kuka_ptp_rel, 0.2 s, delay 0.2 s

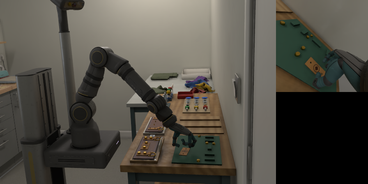R joints -6 18 -18 118 35 10 -32, 514 -73 24, 1 0 -100, 98 -17 1, 23, tips 13 15 91, 14 63 92, 5 37 62. Torso joints 525. Base. Camera 585 -1309 546, -19 96 -22, 98 19 -6

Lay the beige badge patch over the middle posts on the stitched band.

PTP_REL {A1 2.24, A2 0.73, A3 2.38, A4 0.04, A5 0.93, A6 -1.05, A7 -1.34}
